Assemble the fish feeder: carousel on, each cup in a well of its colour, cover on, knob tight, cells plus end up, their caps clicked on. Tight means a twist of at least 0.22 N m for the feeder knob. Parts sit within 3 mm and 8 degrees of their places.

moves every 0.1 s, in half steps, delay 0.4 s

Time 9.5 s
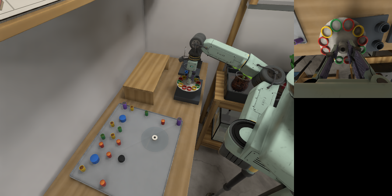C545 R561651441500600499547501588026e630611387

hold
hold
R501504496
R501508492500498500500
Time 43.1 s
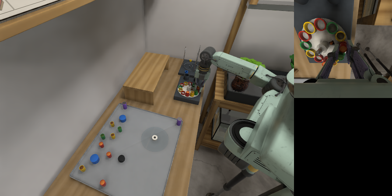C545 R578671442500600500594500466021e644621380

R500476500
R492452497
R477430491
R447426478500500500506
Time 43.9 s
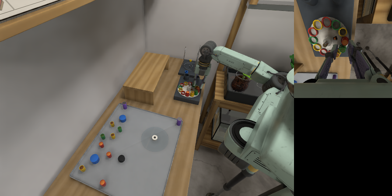C545 R575660441500600500594500466030e642616380

R374500446
R374500446
R372500445e411492542
R372500445e404516549
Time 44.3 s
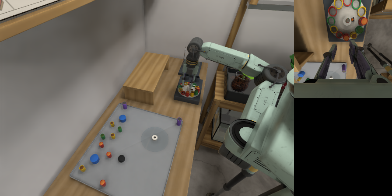C545 R549653429500600501594500465036e628607388

R374502448e397518544
R374502448498502502500e391502531
R371500445e384490520
R372500445e383488509
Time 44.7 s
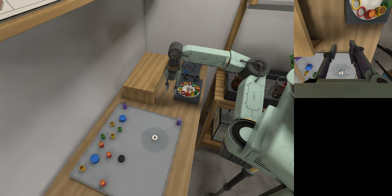C545 R526653419501600501594500465036e614604393

R372500445e380494503
R372500445
R372500445502502502500
R372504445
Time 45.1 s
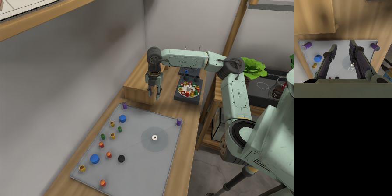C545 R500653407501600499593499464036e592605400

R371510445
R374524448
R380542450
R397562457
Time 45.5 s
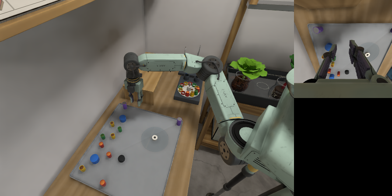C545 R474653395500600500593499463036e566604399

R423580471
R456578486
R480564495
R496538499
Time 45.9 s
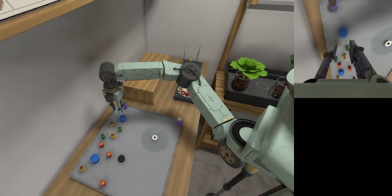C545 R448659384501600500593499463036e541607391

R502518502500502500500
hold
R500500502500500500500
hold
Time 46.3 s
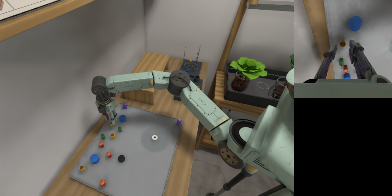C545 R440673380500600500593500463036e530615388

R500508500
R498524498
R498534500
R498532500
R500522500500500500480
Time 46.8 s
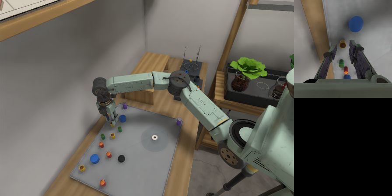C545 R440674381500600500593500463036e530616388

R500510500
hold
hold
hold
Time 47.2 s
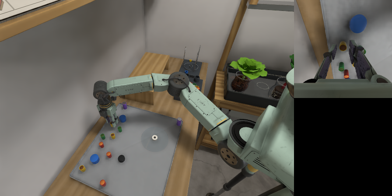C545 R440680380500600500593500463036e530619389

hold
R500492500500500500495
R500476500
R502450500500498500500
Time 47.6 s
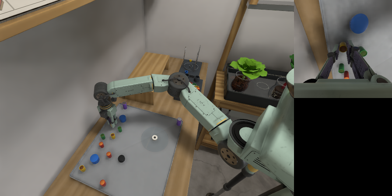C545 R440681380500600500593500463020e530619389

R506420503500496500500
R523398511500492500500
R544388520500490500500
R570402534500490500500
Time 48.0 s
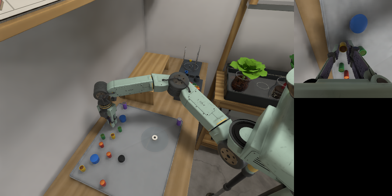C545 R440679381500600500593500463020e530618389

R596428546500490500500e590468535
R615460555498490498500
R621484560498488498500
R623496560498488498500
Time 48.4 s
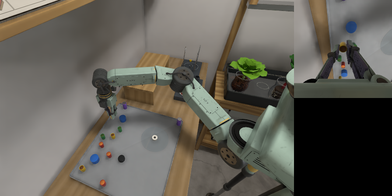C545 R444660383500600500594500467020e534609388

R627500561498486498500
R627502561498486498500
R627502561500486498500
R625502560500486498500
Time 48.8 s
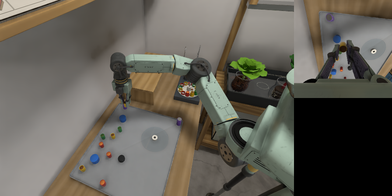C545 R469649395499600501597501476020e562604398

R625502560498486498500
R627502561498486500500
R627502561500486500500e605526487
R625502560500486498500
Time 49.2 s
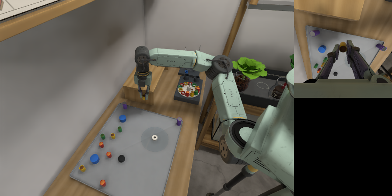C545 R495649408499600501599501485020e587605400

R625502560500486498500
R625502560500486498500
R625500560500486498500
R627500561500488498500
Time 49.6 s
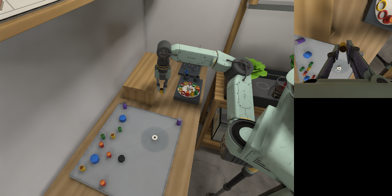C545 R520649420499600500600501495020e609610398

R627502561500488500500e565496459
R621510558500488500500e556494460
R619518558500490498500e547508468
R602536551500492498500
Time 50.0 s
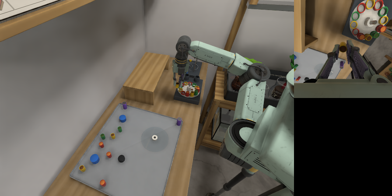C545 R546650433500600500600500506020e625614392

R575550537500492498500
R542552520502492498500
R517542509
R504528503500498500500
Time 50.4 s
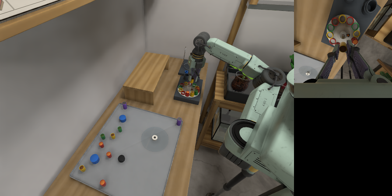C545 R571652445500600500599500513020e636615385

hold
hold
R500500500
hold
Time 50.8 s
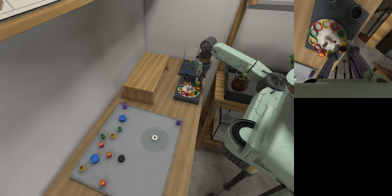C545 R579662449500600500598500517020e639620385

R500508500
R500518500
R500528500
R500530500
R500528500
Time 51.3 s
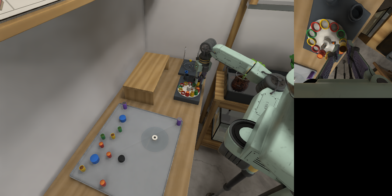C545 R579663450500600500598500518020e639621385

R500524500
R500518500
R500508500
hold
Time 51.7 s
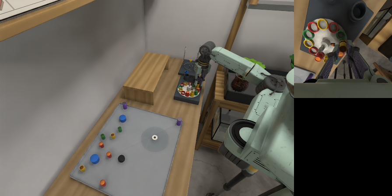C545 R579668450500600500598500518020e640623385

hold
R500500500500500500510
hold
hold
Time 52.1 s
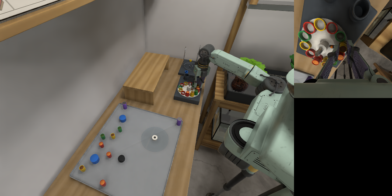C545 R579671450500600500598500518020e640625385

hold
hold
hold
R500492500
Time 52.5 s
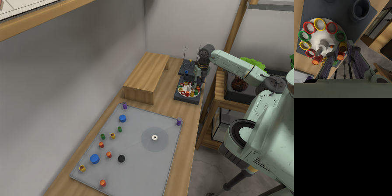C545 R579671450500600500598500518027e640625385

R500476500
R494460489
R481450467
R463454436500500500506
R447466407
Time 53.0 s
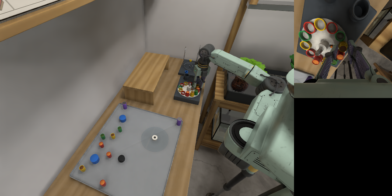C545 R579669450500600500598500518030e640624385

R435482390
R429492387498502500500
R417498389e487484506
R407500400e471484522
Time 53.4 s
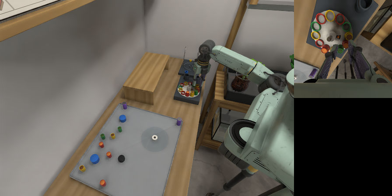C545 R574661440500600500598500518031e640619383

R396502410
R386502421498502502500
R381500430
R374500433
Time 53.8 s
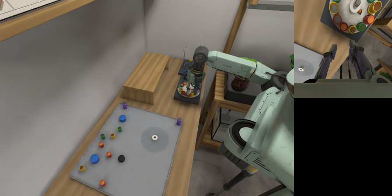C545 R556659415500600501599499517036e639614382

R371500439e387494558
R371500445500502502500e374510559
R369502453e372502544
R371500455e368494530
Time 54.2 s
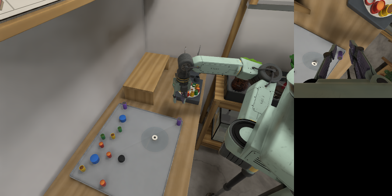C545 R533659400500600500599500516036e622607391

R369500457e361514526
R365500456500502502500e356518518
R365502458e358510502
R369500459
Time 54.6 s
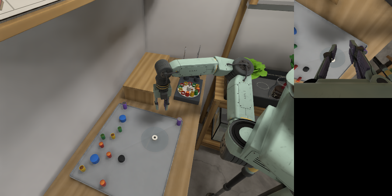C545 R506659389501600500599499515036e595607400

R369508459
R368518461
R382536465502502502500
R409558473
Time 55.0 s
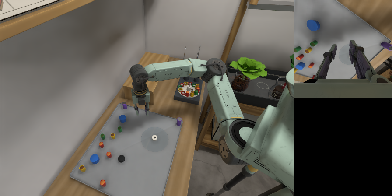C545 R479659380501600500599499514036e566609401

R444564484
R473554494
R492536501500500502500
R500518502
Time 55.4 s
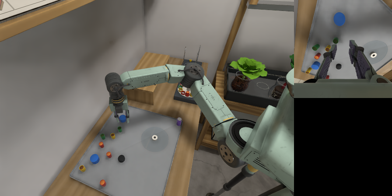C545 R456666372501600500599499513036e542612394

hold
hold
hold
R500508502
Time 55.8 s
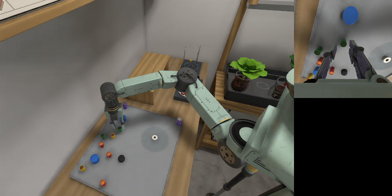C545 R452674371500600500599500513036e539616394

R502518502
R502528502
R500530502
R500524500
R500514500500500500480
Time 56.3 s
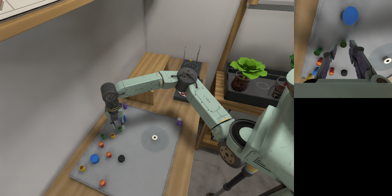C545 R452675371500600500599500513036e540617394

R500506500
hold
hold
hold
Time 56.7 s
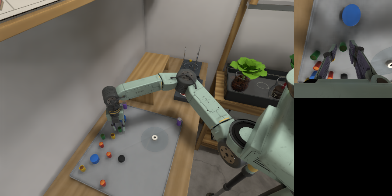C545 R452681371500600500599500513036e540619395

hold
R500498500
R500484500500500500495
R502466500
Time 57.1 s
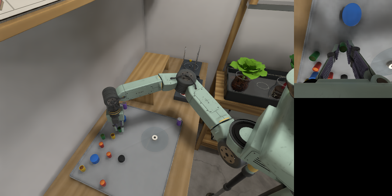C545 R452681371500600500599500513021e540619395

R504438503500496500500
R509414507500494500500
R528394518500492500500
R548394531500490500500
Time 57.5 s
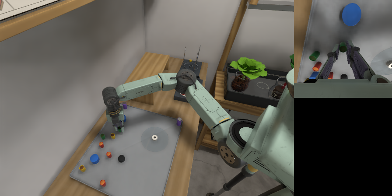C545 R452679371500600500599500513020e540618395

R573410551500490500500e570468516
R592438564500490498500
R605470572500488498500
R612488575500486498500
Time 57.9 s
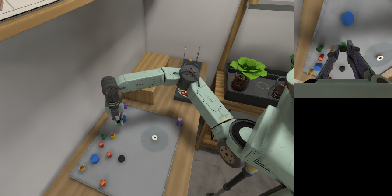C545 R455664373500600500599500517020e543611394

R614500575498486498500
R612502575498488498500
R611502575500488498500
R614502577500486498500e606524505
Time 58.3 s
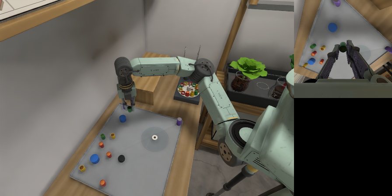C545 R475650387499600501597501526020e566607400

R614500577500484498500e601528500
R612502577500486498500
R611502575500486498500e589512483
R612502575500486500500e589494470
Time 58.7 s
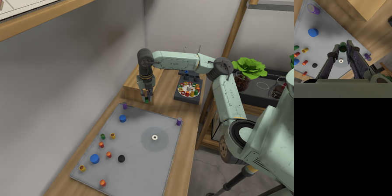C545 R498650403499600500594500535020e589610402

R611500575500486500500e581496469
R611498575500486498500
R609502572500486498500e563496469
R611502575500488498500e557488466
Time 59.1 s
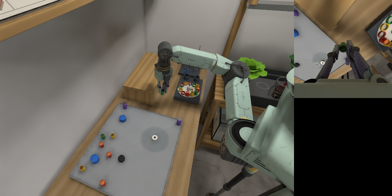C545 R521650419500600500589500545020e609613399

R612500575500488500500
R611504575500488500500
R609516572502488498500
R599528567502490498500
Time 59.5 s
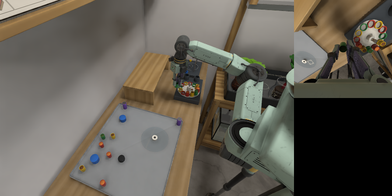C545 R544650434500600500585500553020e622612393

R577544552502492498500e524508485
R549552535500492498500e516502488
R524546518502494498500e511504494
R509536507502496500500
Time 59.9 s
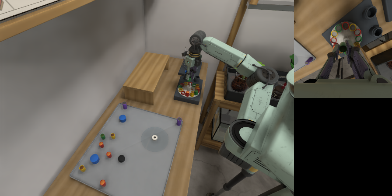C545 R567652450500600500580500560020e630616390

R500518500
hold
hold
R500500500
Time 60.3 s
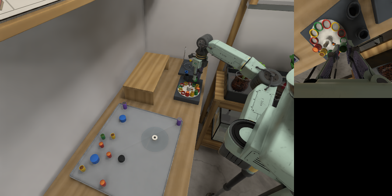C545 R576661456500600500577500564020e633618388

R500502500
R500514500
R500524500
R500532500
R500530500
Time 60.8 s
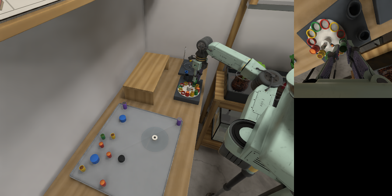C545 R576663456500600500576500564020e633618388

R500526500
R500522500
hold
hold
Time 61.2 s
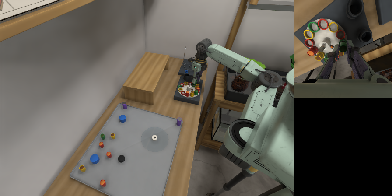C545 R576667456500600500576500564020e634620388

hold
R502502500500500500510
hold
hold
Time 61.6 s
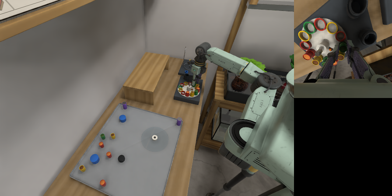C545 R576671456500600500576500565020e634622389

hold
R498490500
R498476500
R495454495500498500500
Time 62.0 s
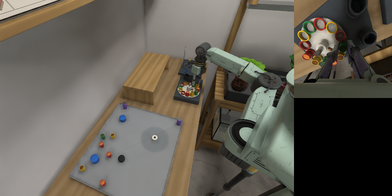C545 R576671456500600500576500564027e635622388

R490430488500496500500
R469418473500494500506
R445424450498494500500
R421446430498492500500
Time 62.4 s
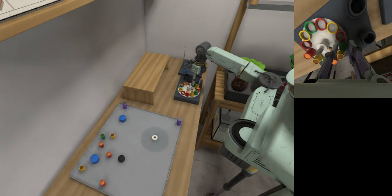C545 R576668456500600500576500565030e634620388

R407466418500492500500
R403486415500492500500
R400496411500490500500
R402502411498490500500
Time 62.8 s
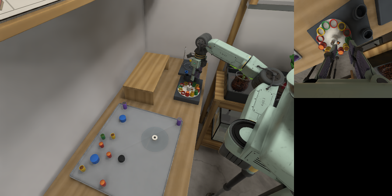C545 R570654451500600500574500567036e632613388

R402500411498490502500
R400500411498490502500
R398500411498490502500
R398500411498490500500
